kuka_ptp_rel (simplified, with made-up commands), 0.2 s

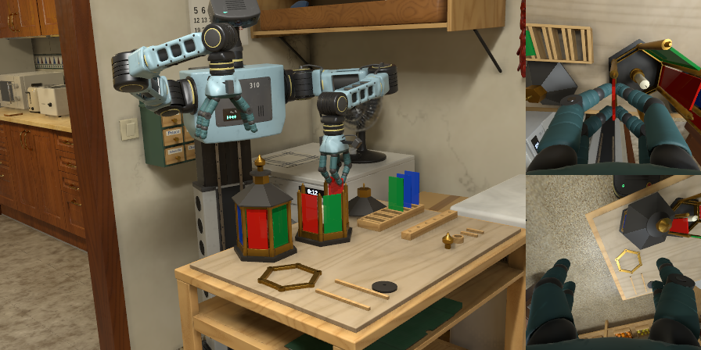R joints 117 39 -97 78 -72 104 130, 524 -219 374, 0 0 -100, 0 100 0, 112, tips 19 -66 131, 19 66 131, -19 66 131, -19 -66 131. L joints 95 47 -100 116 -91 84 1, 420 150 170, 1 1 -100, 37 -93 -1, 0, tips 19 7 131, 19 -7 131, -19 -7 131, -19 8 131. Torso joints 757. Base. Camera 1912 -742 616, -89 39 -24, 42 91 -6

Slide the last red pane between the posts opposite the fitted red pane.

L: PTP_REL {A1 -0.45, A2 -0.15, A3 -0.31, A4 -0.10, A5 -0.53, A6 -0.44, A7 0.10}
